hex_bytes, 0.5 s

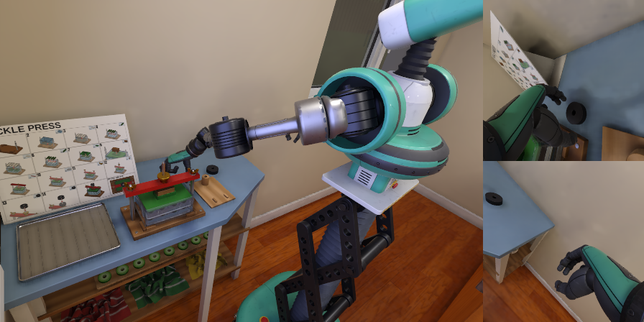R 339 565 1194, 0 100 -1, -77 0 64, 18, tips 15 30 125, 24 63 125, 6 63 126, -10 40 66, -21 39 60. L -167 660 891, -4 98 -21, 98 0 -17, 69, tips 15 -4 124, 24 -89 126, 6 -88 125, -10 -40 66, -22 -40 59. Base. Camera 718, 8 52 85, 99 -15 0

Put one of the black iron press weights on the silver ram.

800800800800800800D048008008008008008008008008008008008008008008008277A889B8008008003F67FF80D8008007E98008007E9800800800800800800800800800800
